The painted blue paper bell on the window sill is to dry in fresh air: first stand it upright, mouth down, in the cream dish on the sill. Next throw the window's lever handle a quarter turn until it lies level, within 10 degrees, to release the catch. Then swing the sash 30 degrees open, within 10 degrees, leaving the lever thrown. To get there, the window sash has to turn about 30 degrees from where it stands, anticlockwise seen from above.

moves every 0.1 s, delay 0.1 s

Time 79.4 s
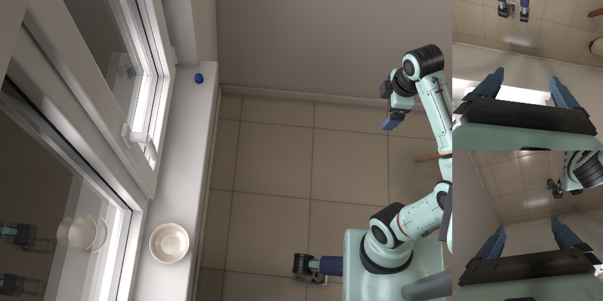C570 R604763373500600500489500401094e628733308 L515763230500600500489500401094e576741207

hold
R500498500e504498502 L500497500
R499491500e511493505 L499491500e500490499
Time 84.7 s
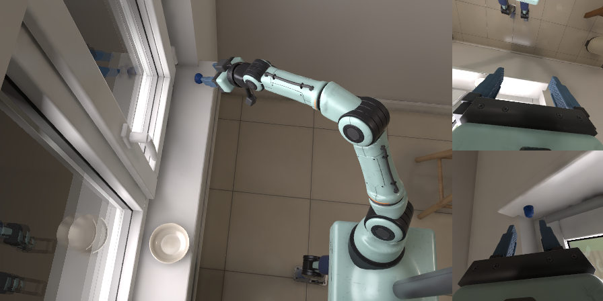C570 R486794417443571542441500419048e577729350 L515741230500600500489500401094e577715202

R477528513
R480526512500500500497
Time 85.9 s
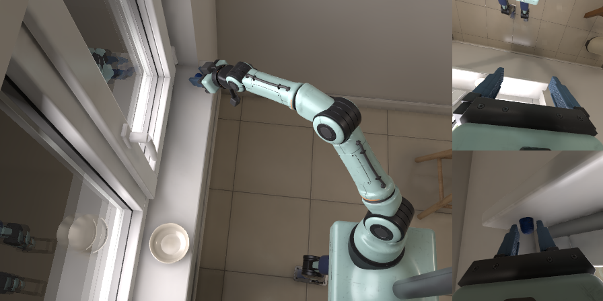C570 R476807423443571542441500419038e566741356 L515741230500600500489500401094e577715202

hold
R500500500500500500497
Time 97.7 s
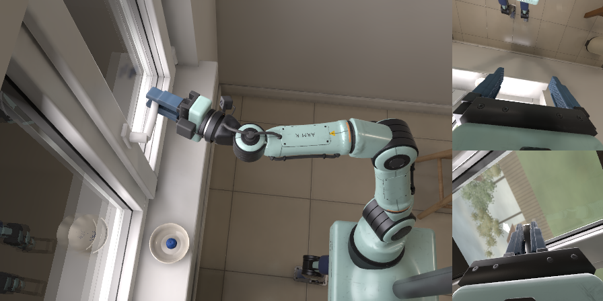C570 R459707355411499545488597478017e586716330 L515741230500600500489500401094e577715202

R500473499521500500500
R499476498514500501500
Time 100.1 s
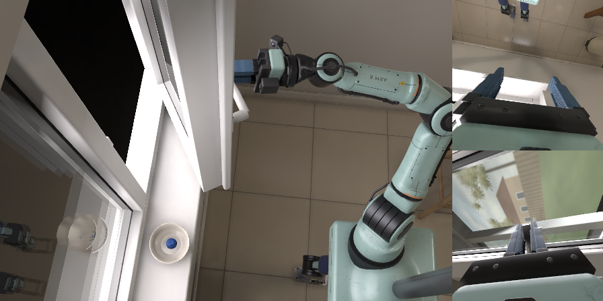C570 R494700365401489492489599495017e623727355 L515741230500600500489500401094e577715202

hold
hold
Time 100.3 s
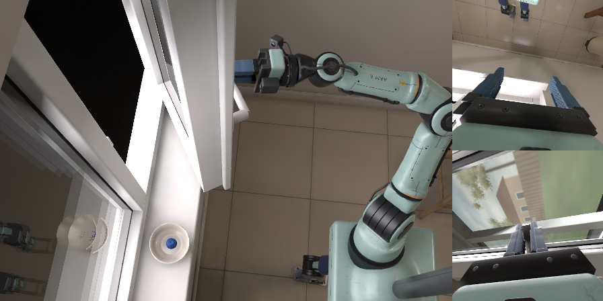C570 R494700365401489491489599495017e623727355 L515741230500600500489500401094e577715202

R501501499500501500528
hold
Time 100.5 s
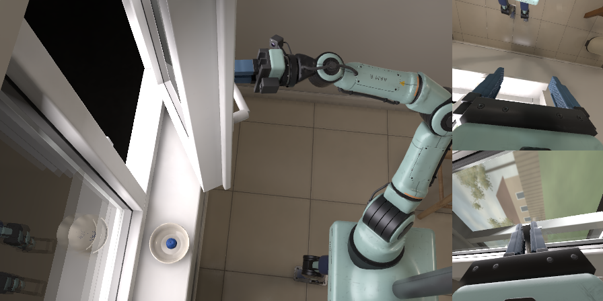C570 R494700365401489492489599495017e623727355 L515741230500600500489500401094e577715202

hold
hold
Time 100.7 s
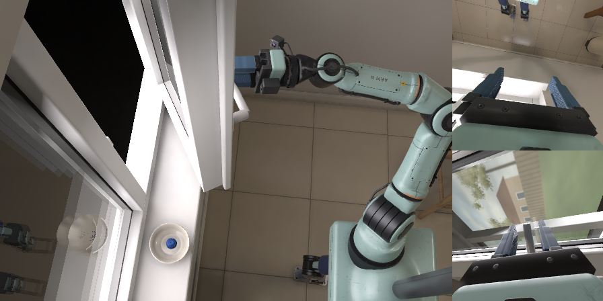C570 R495700365401489492489599495045e624727355 L515741230500600500489500401094e577715202

R505501501500501500508
R515502501e514501495
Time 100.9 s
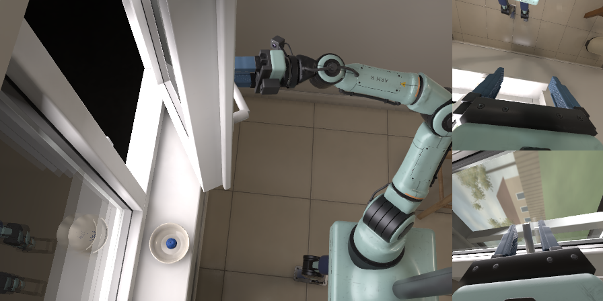C570 R495701365401489492489599495053e624727355 L515741230500600500489500401094e577715202

R528503502500500500511e526503493
R540505503e536506490
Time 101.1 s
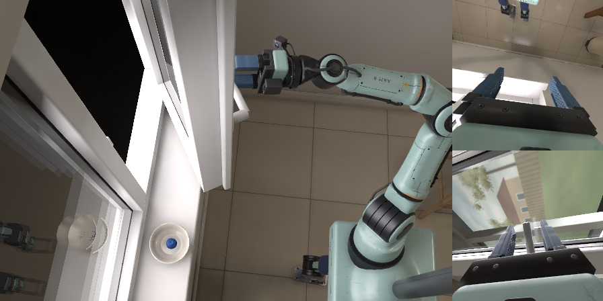C570 R497701365401489493489599495064e625727354 L515741230500600500489500401094e577715202

R547505504500500500511
R549506504500500500500
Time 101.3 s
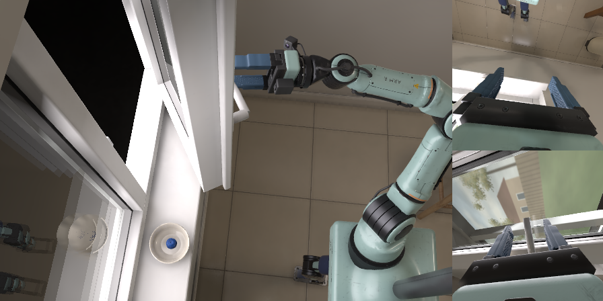C570 R504702365401489493489599495075e631728353 L515741230500600500489500401094e577715202

R545505503500500500505e538508483
R537503502
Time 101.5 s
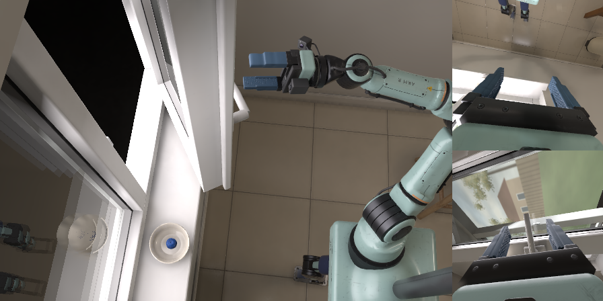C570 R512703366401489493489599495080e638730351 L515741230500600500489500401094e577715202

R525502501
R513501500
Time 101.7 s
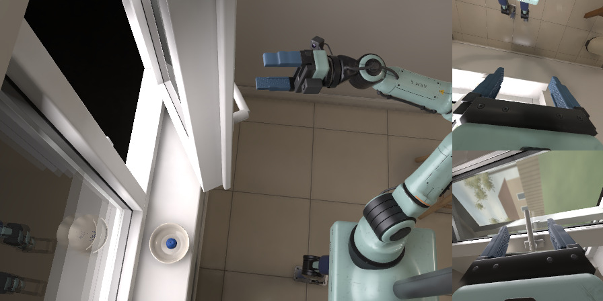C570 R518703367401489493489599495080e644731348 L515741230500600500489500401094e576715202

R505501500
hold
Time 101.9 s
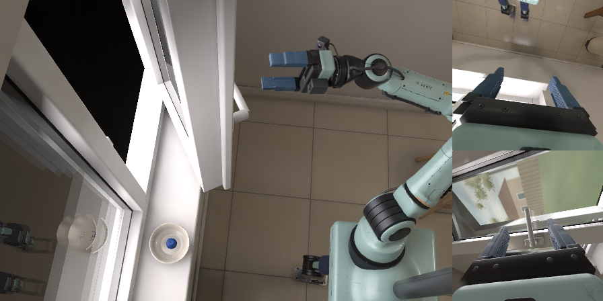C570 R521703367401489493489599495080e646731347 L515741230500600500489500401094e576715202

hold
hold
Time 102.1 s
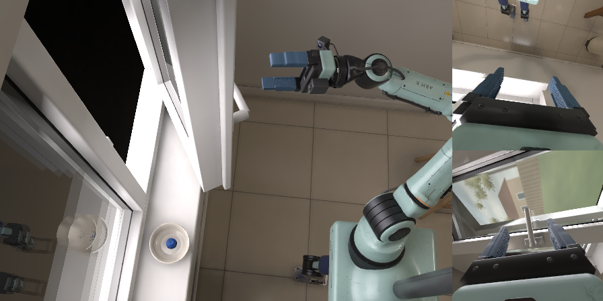C570 R521704367401489493489599495080e646731346 L515741230500600500489500401094e576715202

hold
hold
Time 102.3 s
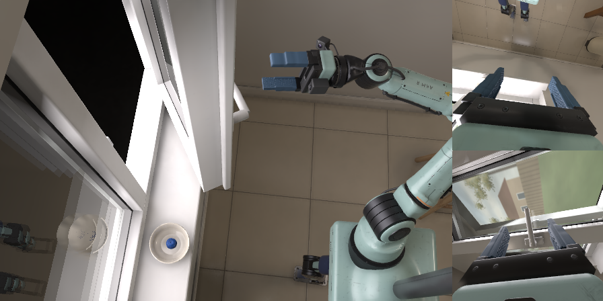C570 R521704367401489493489599495080e646731346 L515741230500600500489500401094e576715202

hold
hold
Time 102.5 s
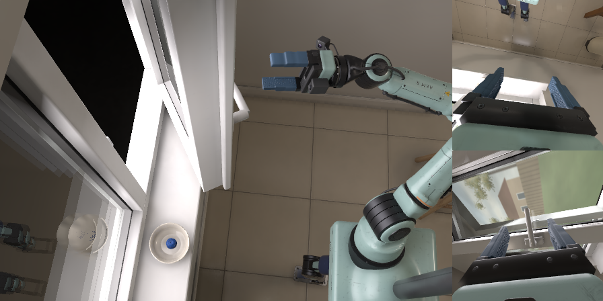C570 R521704367401489493489599495080e646731346 L515741230500600500489500401094e576715202

hold
hold
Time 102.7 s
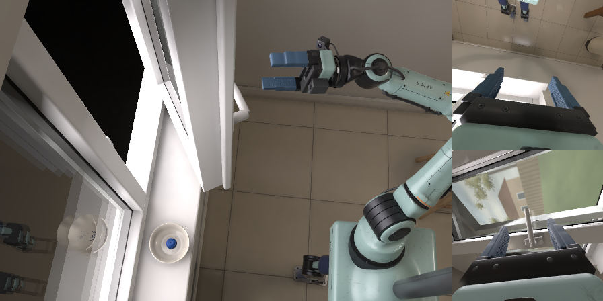C570 R521704367401489493489599495080e646731346 L515741230500600500489500401094e576715202

done
